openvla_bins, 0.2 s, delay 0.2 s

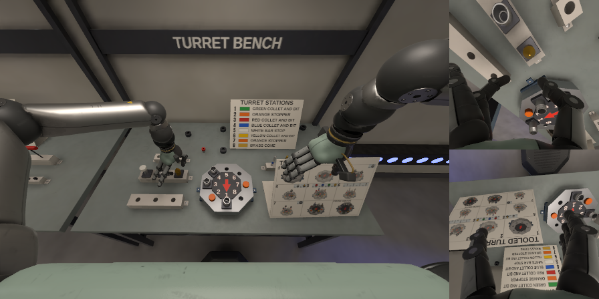R 264 67 456, 0 64 77, -100 0 0, 126, tips 0 -75 145, 23 74 147, 0 74 147, -23 74 147. L -223 89 705, 0 65 76, 68 -56 48, 47, tips 0 33 144, 23 -102 130, 0 -32 146, -23 -103 129. Base. Head 0 50. Camera 748, 0 -64 -77

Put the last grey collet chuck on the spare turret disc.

128 128 128 128 128 128 255 128 128 128 128 128 128 128 128 128 128 128 128 101 124 137 129 110 106 96 128 128 128 128 128 128 128 128 128 128 128 128 128 128 128 128 128
